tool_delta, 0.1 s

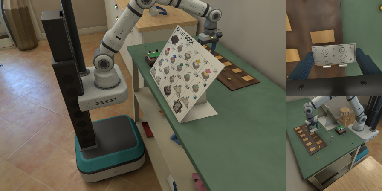R 368 577 1073, 2 100 -4, -93 0 -37, 79. Base. Camera 1506, 0 64 77, 100 1 0

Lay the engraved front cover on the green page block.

R462535480498504503492 B500500500
